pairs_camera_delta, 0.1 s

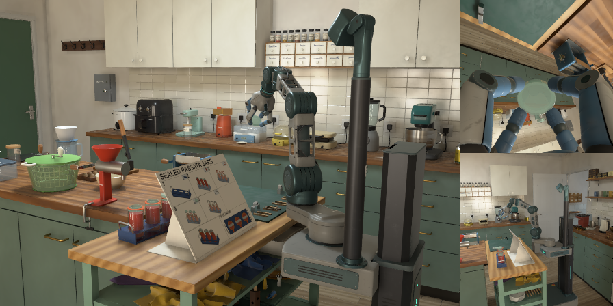R 117 -153 2110, -23 62 75, -70 -64 32, 51, tips 0 -35 157, 35 0 157, 0 35 157, -34 0 157. Base. Camera 578, 1 -99 -17

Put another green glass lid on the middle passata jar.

position x=-42 y=+3 z=-46 rotation rx=-0.4 ry=-4.8 rz=-1.4 grip=-15 thumb thumb_x=+0 thumb_y=+4 thumb_z=-1 index index_x=-7 index_y=-2 index_z=-2 middle middle_x=-1 middle_y=-7 middle_z=-2 ring ring_x=+9 ring_y=-2 ring_z=-3 | base forward=+0 left=+0 turn_left=+0.0
